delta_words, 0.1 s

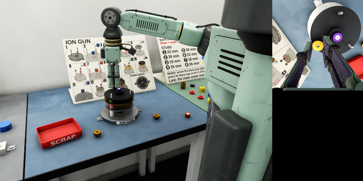R -83 290 743, 0 100 0, -2 0 -100, 22. Base. Camera 418, 0 40 92, 100 -1 0

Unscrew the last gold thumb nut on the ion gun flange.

R left 1 up 1 ccw 29 close 5 B500500500
